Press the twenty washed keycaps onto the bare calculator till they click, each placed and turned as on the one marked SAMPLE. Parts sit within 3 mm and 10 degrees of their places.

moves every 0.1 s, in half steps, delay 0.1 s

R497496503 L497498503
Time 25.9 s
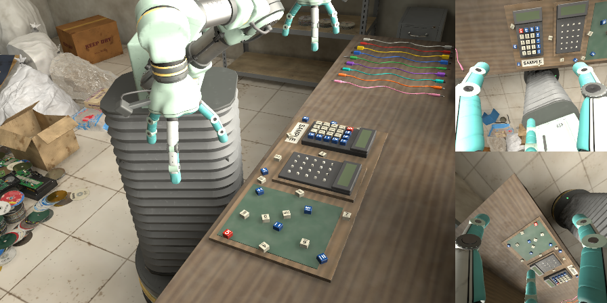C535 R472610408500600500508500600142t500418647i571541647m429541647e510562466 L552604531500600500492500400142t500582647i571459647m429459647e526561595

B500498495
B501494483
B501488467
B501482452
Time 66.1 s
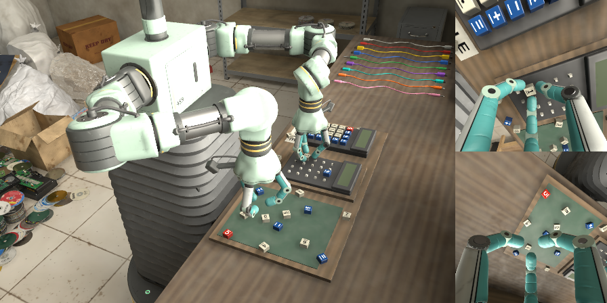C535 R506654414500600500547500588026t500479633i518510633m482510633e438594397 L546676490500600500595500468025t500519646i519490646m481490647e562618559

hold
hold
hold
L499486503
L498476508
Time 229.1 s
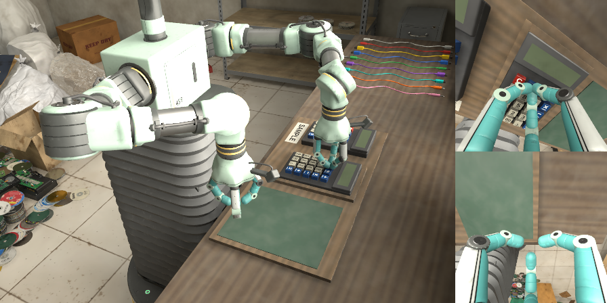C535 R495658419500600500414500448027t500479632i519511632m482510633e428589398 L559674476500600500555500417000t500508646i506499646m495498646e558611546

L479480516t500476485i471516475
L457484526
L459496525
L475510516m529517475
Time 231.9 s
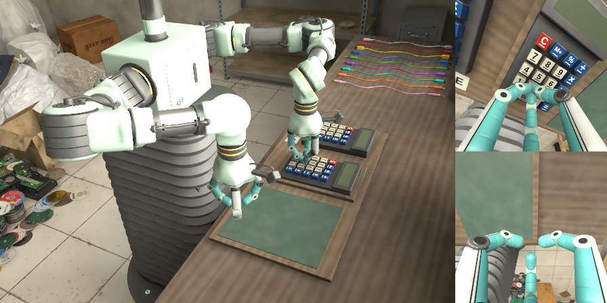C535 R494658419501600500414501448027t500479632i519511632m482510633e428589398 L542674485501600499555499417000t500507646i506499646m496498646e560613553

L501486502t500476484
L496482505m530516474
L476480515
L457486526
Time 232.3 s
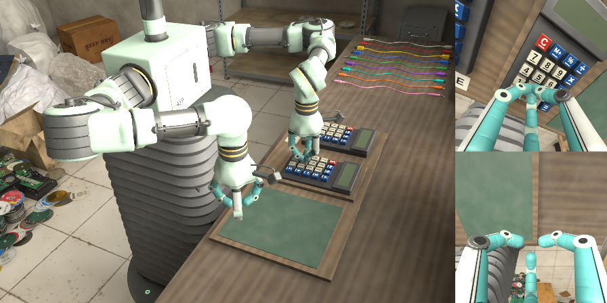C535 R495659418500600500414500448027t500479632i519511632m482510633e428589398 L542673485500600500555500417000t500507646i506498646m495498646e560611553

L461496524m530517474
L476510515
L492536507
L497550504
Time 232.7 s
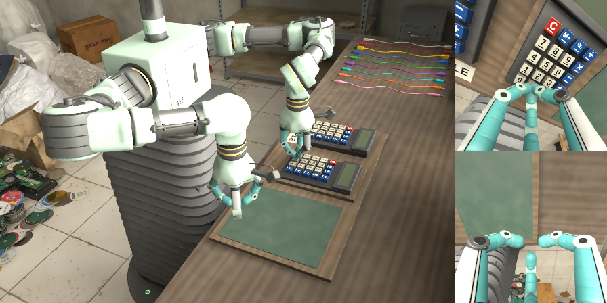C535 R495658419501600500414500448027t500479632i519511632m482510633e428589398 L537673488501600500555500417000t500507646i505498646m495498647e561613554

L499522503t500482489i476513482m524513481
L500496504t500477485i470516475m529517475
L499486503
L497482499t500476484m530516474
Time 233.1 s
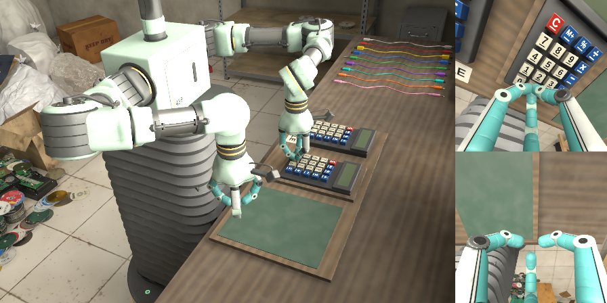C535 R495658419500600500414500448027t500479632i519511632m482510633e428589398 L537674488501600500555500417000t500507646i506499646m495498646e561612554

L488480482
L476486465i470516474
L477498467
L486510478
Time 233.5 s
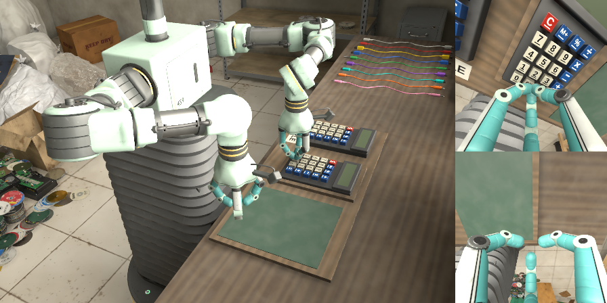C535 R495658419500600500414500448027t500479632i519511632m482510633e428589398 L535672484500600500555500417000t500507646i506498646m495498647e559611549

L494536494
L498550501
L500522504t500482489i476513482m524514481
L500496504t500477484i470516474m529517474
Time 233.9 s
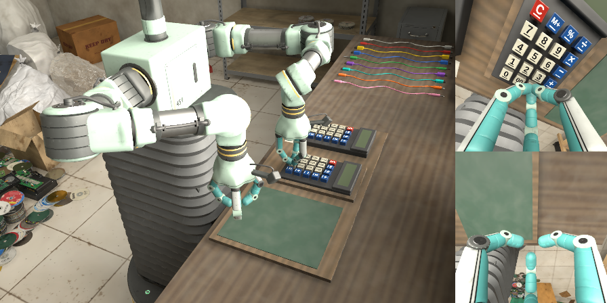C535 R495658419501600500414500448027t500479632i519511632m482510633e428589398 L534674482501600499555499417000t500507646i506499646m496498646e559613548

L502486504t500476484
L499482503m530516474
L499480503
hold
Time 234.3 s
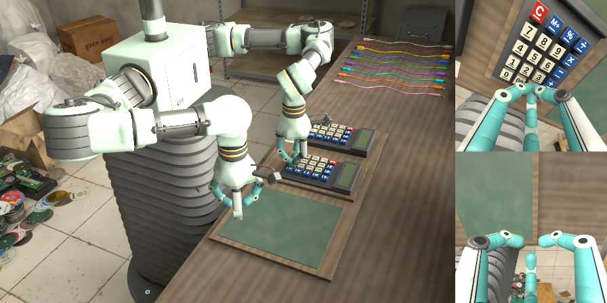C535 R495659418500600500414500448027t500479632i519511632m482510633e428589398 L534673482500600500555500417000t500507646i505499646m495498646e559611548

hold
hold
hold
hold
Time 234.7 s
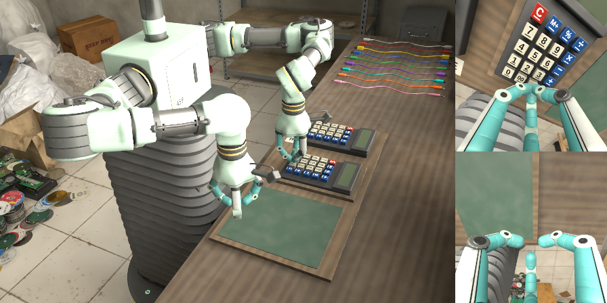C535 R495658419500600500414500448027t500479632i519511632m482510633e428589398 L534672482500600500555500417000t500507646i505498646m495498646e559611548

L499498503t500482489i476512482m524513481
L501498502t500488493i484508489m516509489
L519498494t500495497i492504495m507505495
L537500484498502501500t500498499i496502498m503503498
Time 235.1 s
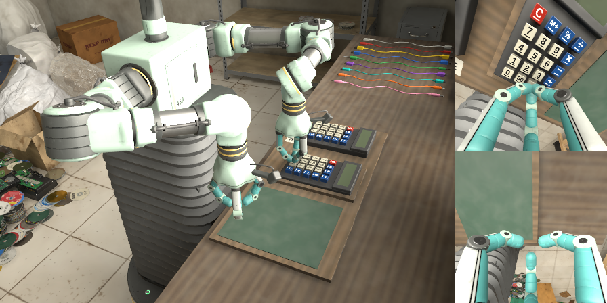C535 R495658419500600500414500448027t500479632i519511632m482510633e428589398 L535672481500600500555500417000t500508646i506498647m494498647e558611548

L537504484i496502497
L524514489t500497498m504503497
L508536498500500500500i496502497
L501548502t500497498
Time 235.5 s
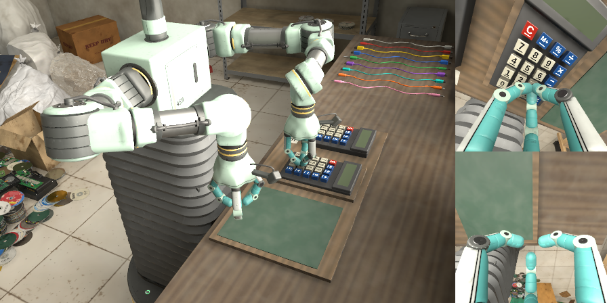C535 R495658419500600500414500448027t500479632i519511632m482510633e428589398 L539674479500600500555500416000t500509646i507498646m494498646e558612547

L499524503t500493497i491505495m509506495
L500498504t500485491i480511486m519512486
L500486504t500476485i471516476m529517476
L503482501i470516476m529517475
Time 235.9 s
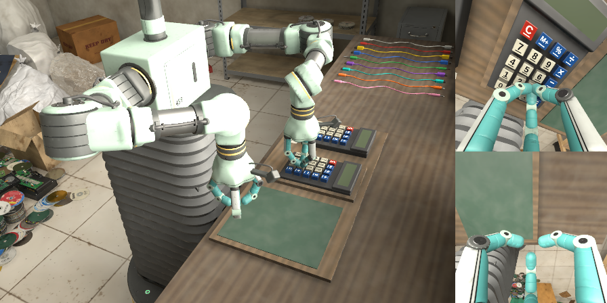C535 R495658419500600500414500448027t500479632i519511632m482510633e428589398 L539674479500600500555500416000t500508645i506499645m495498646e558612547

L519480492m529516475
L534486484t500477485
L533496484i471516475
L522510490t500476485i470516475m530516475
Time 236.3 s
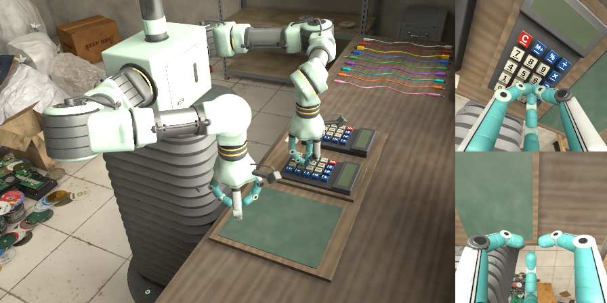C535 R495658419500600500414500448027t500479632i519511632m482510633e428589398 L543672477500600500555500416000t500507645i506499646m495498646e558610546

L510536497e500532496
L503550501e501544493
L499522503t500479487i473515478m526516478
L500498504t500477485i471516475m529517475
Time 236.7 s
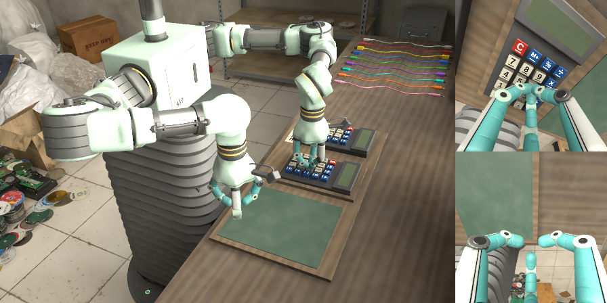C535 R494658419501600500414501448027t500479632i519511632m482510633e428588398 L544674476500600499555499416000t500507646i506498646m496498646e558612546

L502488504i470516475
L503482501
L521482493m530517474
L535486485
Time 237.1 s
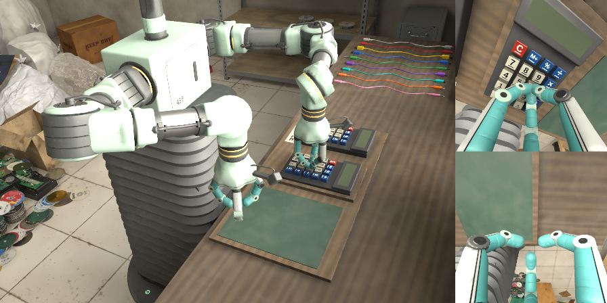C535 R495659418500600500414500448027t500479632i519511632m482510633e428588397 L546673476500600500555500416000t500507646i506498646m495498646e558611545

L533496484
L520510491
L507534496
L503550501
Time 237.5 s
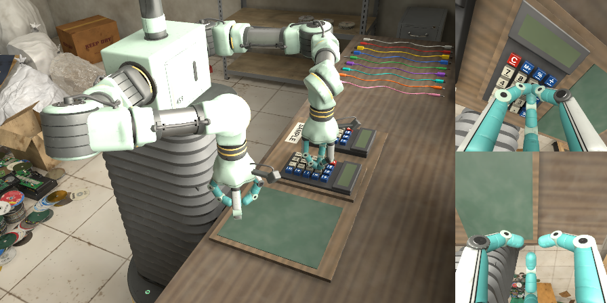C535 R495658419500600500414500448027t500479632i519511632m482510633e428588397 L550674473500600500555500416000t500507646i506498646m496498646e557611544

L501522502t500479487i473515478m527516478
L502498504t500477484i470516474m529517474
L501488502
L504482500m530517474
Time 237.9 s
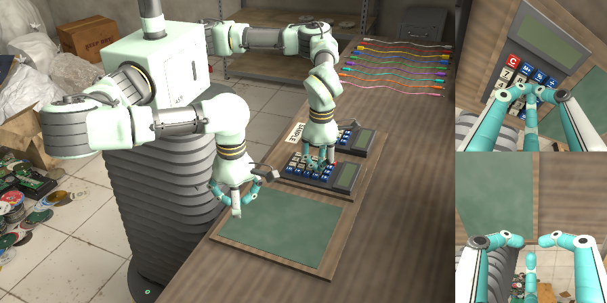C535 R495659418500600500414500448027t500479632i519511632m482510633e428588398 L550674473500600500555500416000t500507646i506498646m496498646e557611543

L520482491
L535486485
L534496486
L520510491
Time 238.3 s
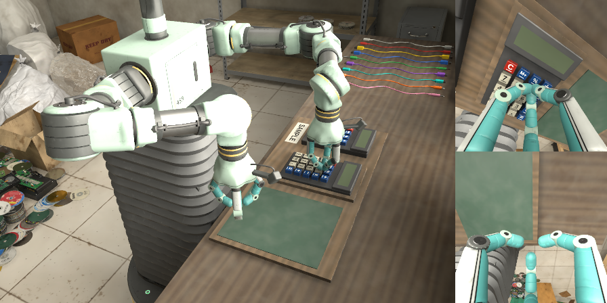C535 R495658419500600500414500448027t500479632i519511632m482510633e428588397 L555672471500600500555500416000t500507646i506498646m496498646e556610542

L507534496
L503550501
L500522504t500482489i476513482m523514481
L500498504t500477485i470516475m529517475
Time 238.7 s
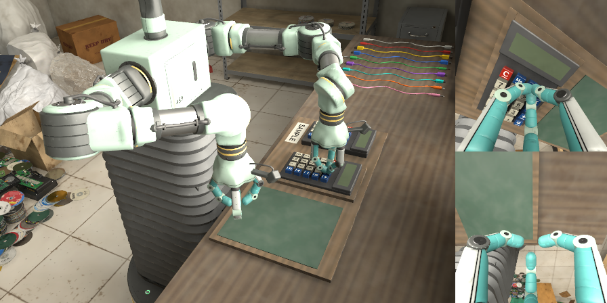C535 R494658419501600500414501448027t500479632i519511632m482510633e428588397 L555674470500600499555499416000t500507646i506499646m496498646e556611541

L502488504
L499482498m530517474
L488482482
L475486466
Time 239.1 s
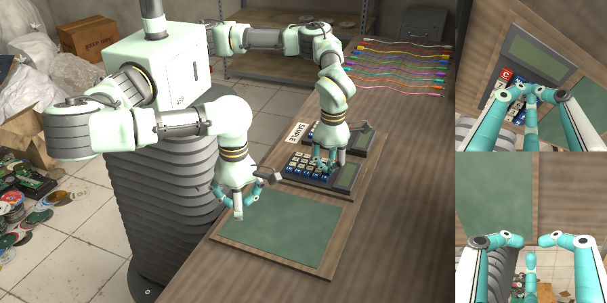C535 R495659418500600500414500448027t500479632i519511632m482510633e428588397 L556673469500600500555500416000t500507646i506498646m496498646e555610540

L476496468
L484510479
L494534494
L498550501
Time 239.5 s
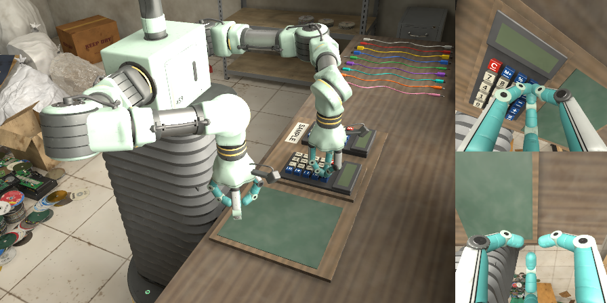C535 R495658418500600500414500448027t500479632i519511632m482510633e428588397 L553674465500600500555500416000t500507646i506498646m496498646e553611536

L500522504t500482489i476513482m523514481e499524498
L500498504t500477484i470516474m529517474e498510496
L502488504t500476484
L497482506
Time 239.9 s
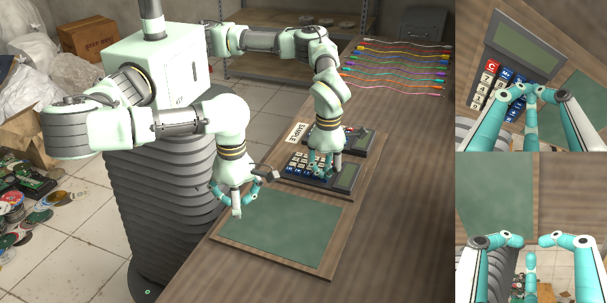C535 R495658419500600500414500448027t500479632i519511632m482510633e428589398 L553674465500600500555500416000t500507646i506499646m496498646e553612535

L479482516
L458486528
L460496527
L473510517
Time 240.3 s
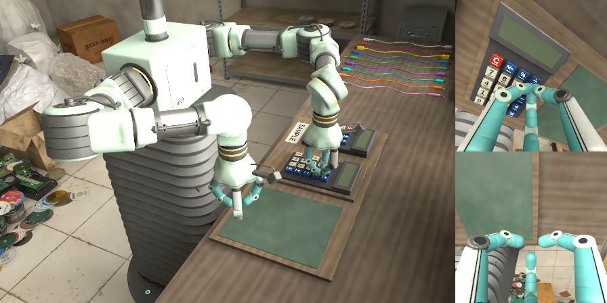C535 R495658419500600500414500448027t500479632i519511632m482510633e428588398 L548672467500600500555500416000t500507646i506499646m496498646e554611538

L489534506
L496550502
L499522503t500479487i473514478m526515478
L499498503t500477485i470516475m529517475
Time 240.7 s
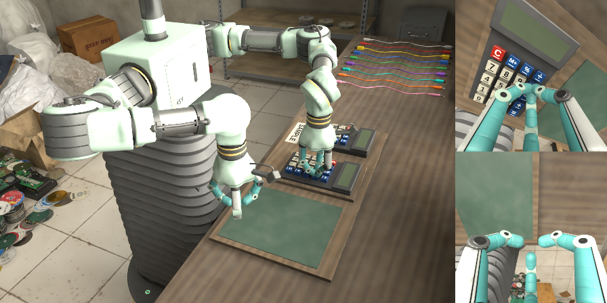C535 R494658419501600500414500448027t500479632i519511632m482510633e428589398 L547674468500600499555499416000t500507646i506499646m496498646e555612538

L499488503
L499482503t500476484
L499482503m530517474
hold
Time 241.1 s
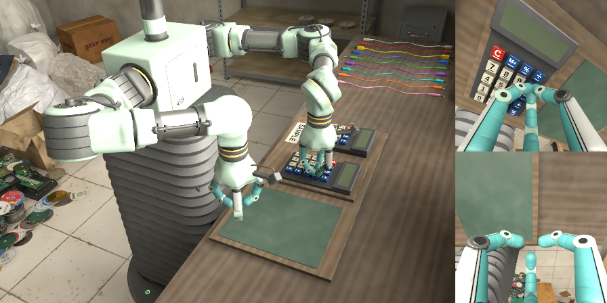C535 R495659418500600500414500448027t500479632i519511632m482510633e428589398 L547673468500600500555500416000t500507646i506499646m496498646e554611538

hold
hold
hold
hold
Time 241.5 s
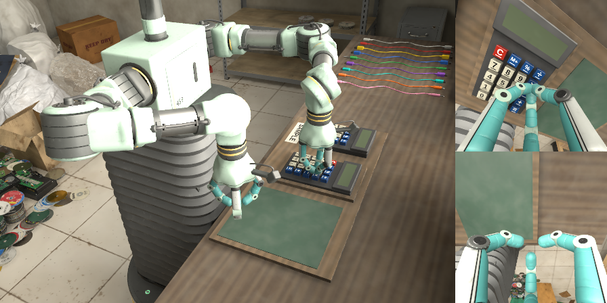C535 R495658419500600500414500448027t500479632i519511632m482510633e428589398 L547672468500600500555500416000t500507646i506499646m496498647e554610538

Lt500479487i473514478m527516477
L494496506t500485491i480510485m519512485
L476496515t500492495i488506492m511507492
L461496524t500498499i496502498m503503498
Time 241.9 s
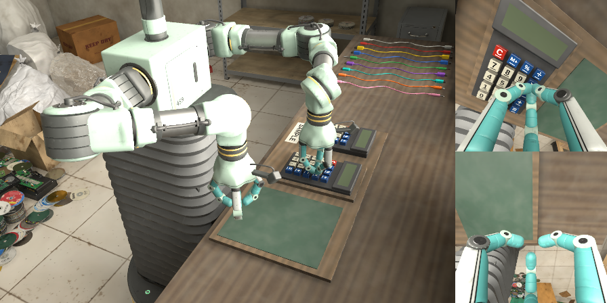C535 R495658419500600500414500448027t500479632i519511632m482510633e428589398 L546672469500600500555500416000t500508646i506498646m495498647e555610539

L462502523t500498498m503503497
L475512516i496502497
L489536508t500497498i496502497m504503497
L496550505
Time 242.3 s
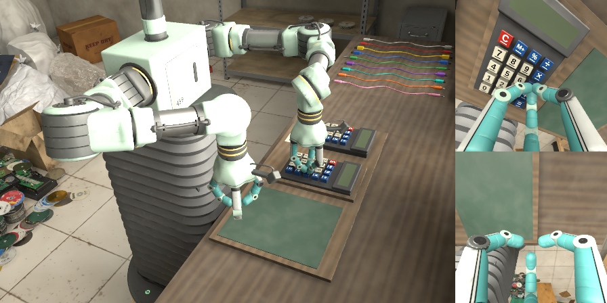C535 R495658419500600500414500448027t500479632i519511632m482510633e428589398 L542674471500600500555500416000t500509646i507498646m494498646e555612540

L499522503
L500498504t500489494i485508491m514509491
L500486504t500480488i475513481m524514481
L497480506t500476485i470516476m529516475
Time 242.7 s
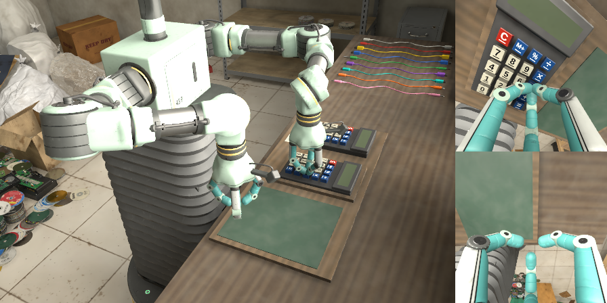C535 R495658418500600500414500448027t500479632i519511632m482510633e428589398 L542674471500600500555500416000t500508645i506499645m495498646e555612540

L478480514t500476485i471515476m529516475
L459486525t500500501i499499501m500500501
L459496525t500499501
L475510516t500497501i498500501m501500501
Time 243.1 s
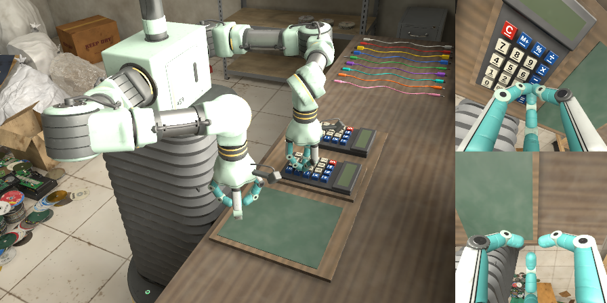C535 R495658419500600500414500448027t500479632i519511632m482510633e428589398 L537672474500600500555500416000t500509647i507497647m494497647e556611541

L490534508t500496498i494502497m506503497
L499550503t500486492i481510488m519510488
L499524503t500483490i478512484m522513484
L499498503t500477485i471516476m529517476
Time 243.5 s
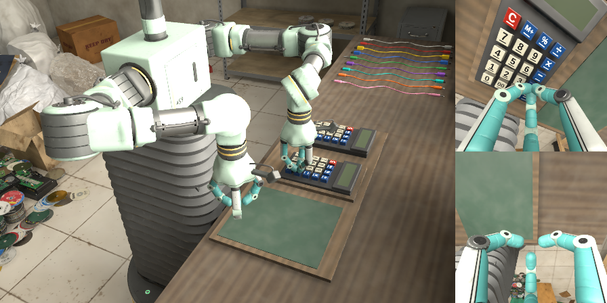C535 R494658419501600500414500448027t500479632i519511632m482510633e428589398 L536674474500600499555499416000t500507646i506498646m495497646e556612542

L499488503t500476484i469516474m530517474
L497482504i469516474m530517474
L479480516
L460484527e502504504
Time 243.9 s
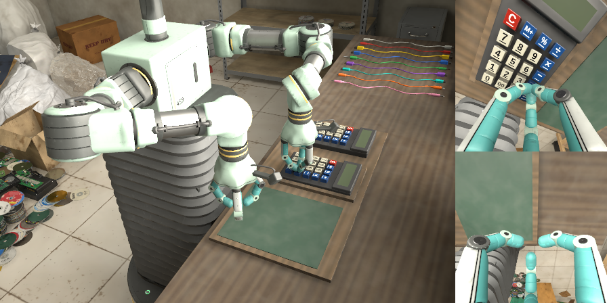C535 R495658418500600500414500448027t500479632i519511632m482510633e428589398 L535672474500600500555500416000t500507646i506498646m496497646e556611542

L459496525
L475512516
L490536508
L497550504
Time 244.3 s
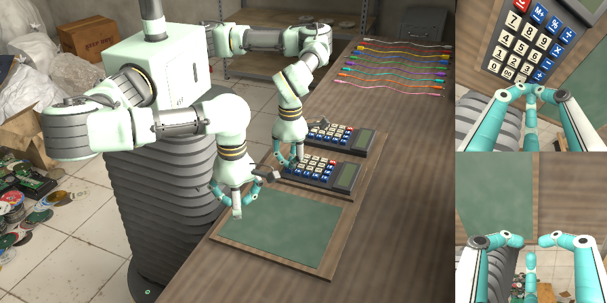C535 R495658419500600500414500448027t500479632i519511632m482510633e428589398 L531674477500600500555500416000t500507646i506498646m496497646e557613542

L499522503t500479486i472515477m527516477
L499496503t500477484i470516474m529517474
L499486503t500476484
L499482503m530517474
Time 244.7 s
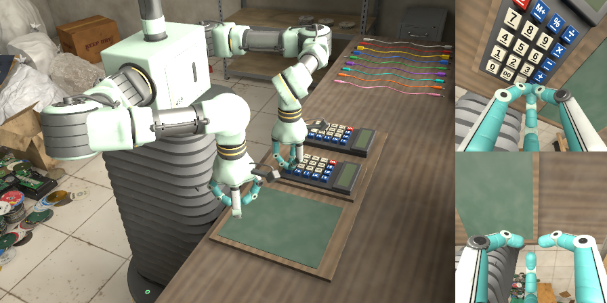C535 R495659418500600500414500448027t500479632i519511632m482510633e428589398 L531674477500600500555500416000t500507646i506498646m496497646e556613542

L499480503i469516474
hold
hold
hold
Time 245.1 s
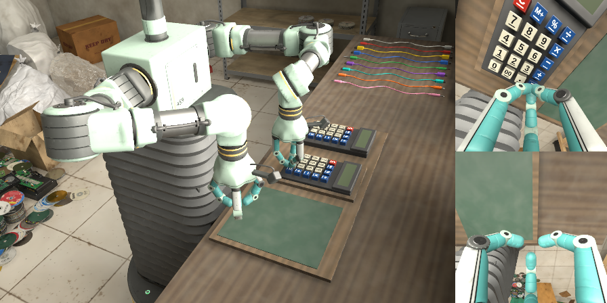C535 R495658419500600500414500448027t500479632i519511632m482510633e428589398 L531672477500600500555500416000t500507646i506498646m496497646e556611543

hold
hold
Lt500479486i472515477m527516477
L497496504t500485491i480511485m519512485
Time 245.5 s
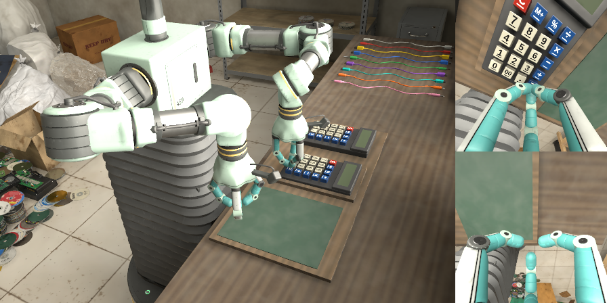C535 R495658418500600500414500448027t500479632i519511632m482510633e428589398 L531672477500600500555500416000t500507646i506498646m496497646e556611542

L497484504t500492495i488507492m511508492
L499470507t500496497i493504495m507505495
L504462523t500500498i498501497m501502497
L507460546t500508499i507495499m492496499
L512458576t500513500i513492500m486492500
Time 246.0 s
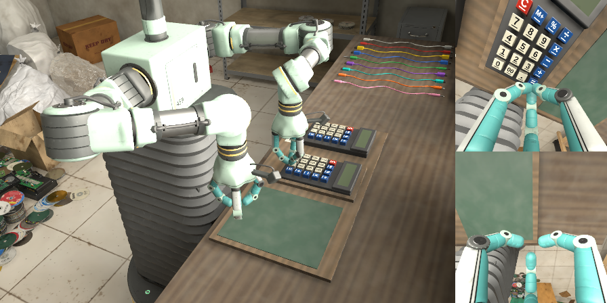C535 R495658418500600500414500448027t500479632i519511632m482510633e428589398 L531667479500600500555500416001t500510646i508498646m493497646e557608545

L516454596t500512501i513492501m486492501
L518450609i509494501m490495501
L519448613m496498501
L518446616t500500499i500499500
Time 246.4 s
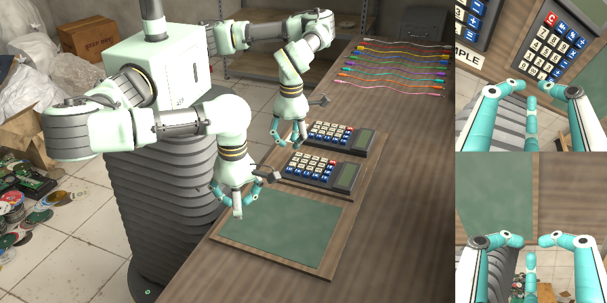C535 R495658419500600500414500448027t500479632i519511632m482510633e428589398 L534660495500600499555500416028t500522647i520490646m480490646e561603560

L518446616t500499500m501500500
L518446616m501500500
L519448615
L519448615m501500500
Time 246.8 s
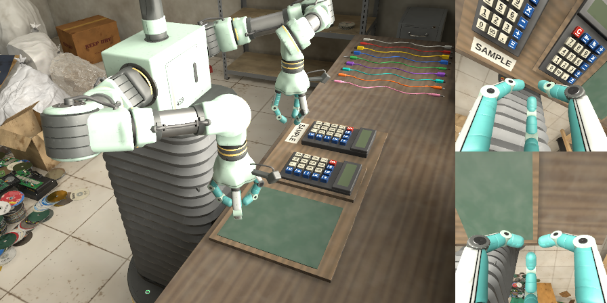C535 R495658419500600500414500448027t500479632i519511632m482510633e428589398 L537652511500600499555499416027t500521646i519490646m481490647e562598579

L518450609t500499500i499500500m501500500
L512466580
Lm501500500
hold
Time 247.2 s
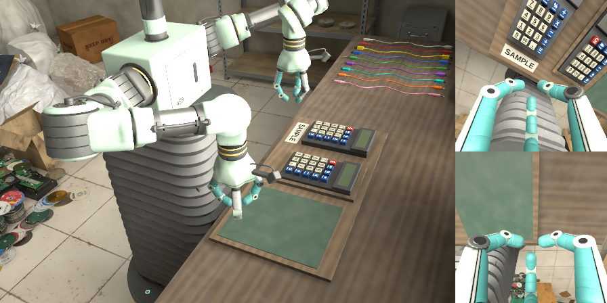C535 R495658419500600500414500448027t500479632i519511632m482510633e428589398 L540645528500600499555500416026t500520646i518490646m482490647e560595594

hold
hold
hold
hold
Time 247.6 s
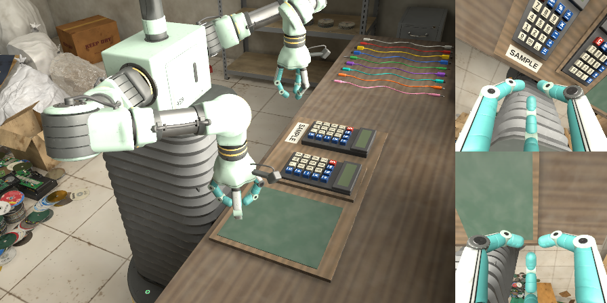C535 R495658419500600500414500448027t500479632i519511632m482510633e428589398 L540645528500600500555500416025t500520646i518490646m482490647e560595595

hold
hold
hold
hold
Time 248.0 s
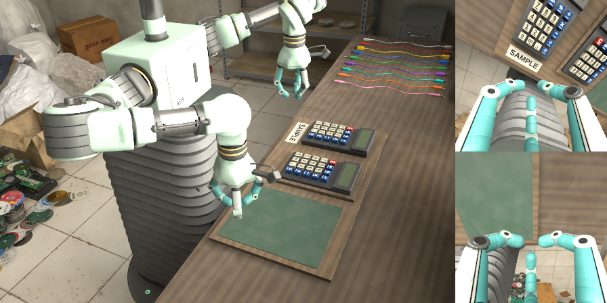C535 R495658419500600500414500448027t500479632i519511632m482510633e428589398 L540645528500600500555500416025t500520646i518490646m482490647e560595595

hold
hold
hold
hold
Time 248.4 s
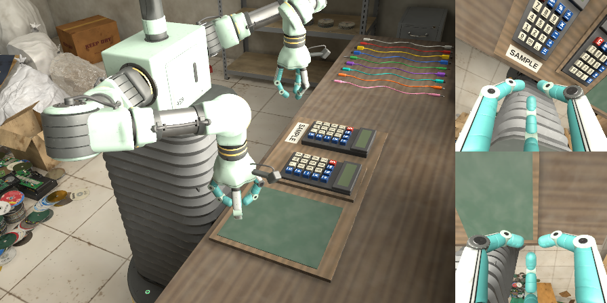C535 R495658419500600500414500448027t500479632i519511632m482510633e428589398 L540645528500600500555500416025t500520646i518490646m482490647e560595595

done
